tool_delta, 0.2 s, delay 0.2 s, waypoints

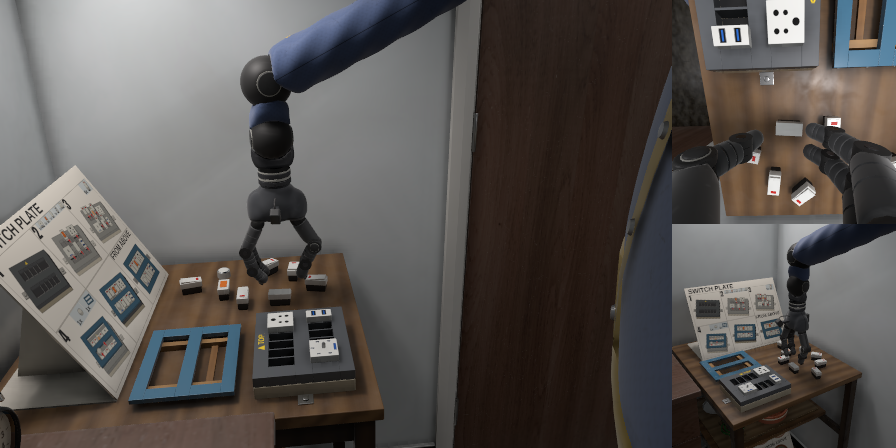R -119 491 976, 1 100 1, -100 1 -1, 53, tips 0 -38 177, 15 37 178, -15 37 178. Base. Camera 567, -1 38 93, 100 3 0

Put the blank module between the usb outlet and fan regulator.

R501506514t500500499i500500500m500500500 B500500500
